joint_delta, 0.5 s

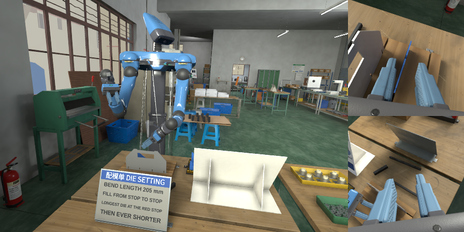R joints 10 35 117 31 -107 162, 644 -201 1302, 67 39 -64, 50 -86 0, 32. L joints -10 24 78 48 -91 104, 567 -41 1018, -2 -75 -66, -100 3 0, 32. Torso joints 791. Base. Camera 1745 104 1484, -97 3 -22, 2 100 4

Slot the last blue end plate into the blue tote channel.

R499500501500500501500 L441563354510534416500 B500500500
